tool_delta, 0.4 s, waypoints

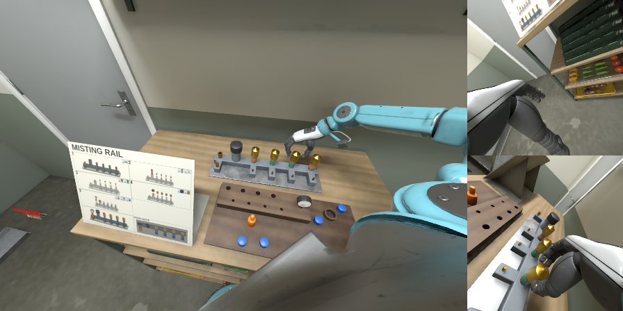R 263 460 462, 0 100 0, -93 0 37, 40, tips 15 19 124, 24 74 125, 6 74 126. L -398 678 -190, 0 100 0, 50 0 -87, 96, tips 15 12 123, 21 -106 124, 4 -106 125. Base. Head -30 46. Camera 1432, 0 71 70, 100 0 0

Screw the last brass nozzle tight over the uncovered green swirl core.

R499501500500499396501t500500500i500500500m500500500 L500500500 B500500500
